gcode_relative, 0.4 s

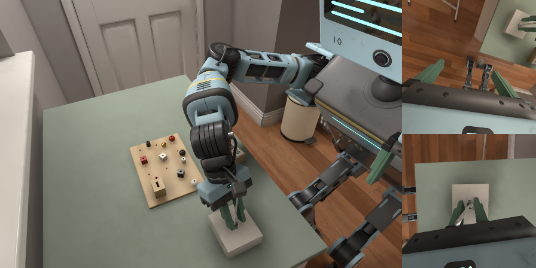R 572 2 61, -6 41 -91, 99 13 0, 23. L 420 206 278, 0 0 -100, 0 -100 0, 110. Base. Camera 778 251 617, -34 -66 -67, -88 48 -3

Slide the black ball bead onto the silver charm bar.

T1 G91 G1 X0.1 Y-3.8 Z0.6 A0.2 B0.0 C0.0 S28.0
